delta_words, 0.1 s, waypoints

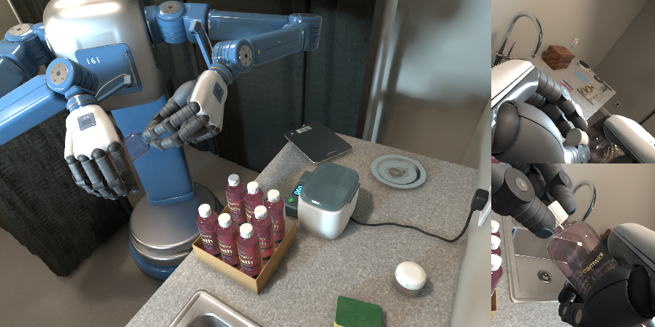R -313 478 521, 19 96 -22, 36 -28 -89, 0, tips 22 57 175, 30 71 177, 7 66 176, -17 70 173, -39 72 154. L -238 373 574, -87 38 -32, -34 1 94, 17, tips 21 -47 176, 34 -84 177, 8 -87 178, -14 -61 79, -31 -59 72. Camera 749, -6 64 76, 100 10 0

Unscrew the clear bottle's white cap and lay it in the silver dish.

R left 1 tipaway 0t503518494i498485493m500497498r500500500l501498500 L up 1 near 1 tipaway 24 ccw 10 tipleft 8 close 15t503472490i498511496m500514494r500500500l501500501
